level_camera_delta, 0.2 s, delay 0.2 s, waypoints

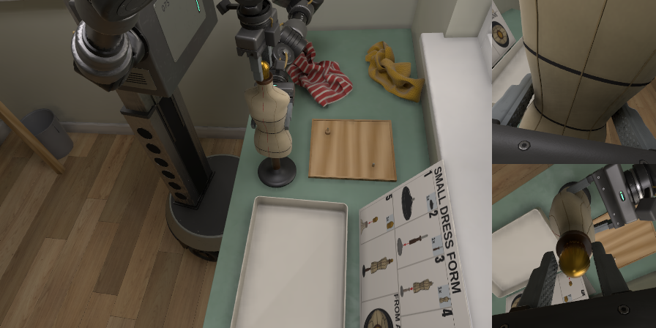R -41 542 658, 0 100 0, 43 0 90, 39. L -41 729 655, -17 23 -96, -98 0 18, 80. Camera 1745, -12 80 58, 99 14 0

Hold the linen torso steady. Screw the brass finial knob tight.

R499499501500503500483 L500500500500499500494
